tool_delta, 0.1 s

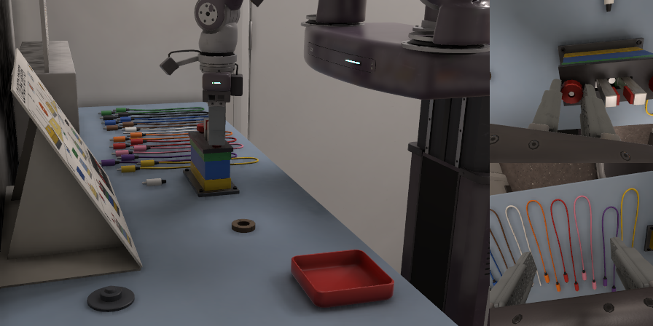R -56 205 1493, 0 100 0, 33 0 -94, 94. L -47 303 1151, 0 100 0, -1 0 100, 27. Base. Camera 1264, 0 29 96, 100 -1 0

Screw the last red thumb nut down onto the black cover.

R500500500 L500500500500500521496 B500500500
